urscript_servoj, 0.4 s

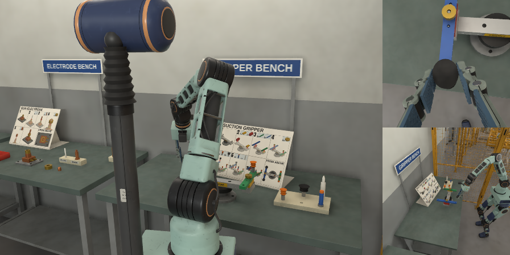R joints 16 31 43 97 141 -43 38, 613 147 1078, 37 4 -93, 11 -99 0, 37. Torso joints 404. Base. Camera -766 -162 1581, 95 19 -25, 19 -98 -3
servoj([0.2823, 0.5378, 0.7559, 1.6901, 2.4658, -0.7552, 0.6584])
rq_move(186)
set_torso([0.404])
set_base([0.000, 0.000, 0.0000])

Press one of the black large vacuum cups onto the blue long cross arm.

servoj([0.0227, 0.4293, 0.4834, 1.8682, 2.1253, -0.5285, 1.2485])
rq_move(190)
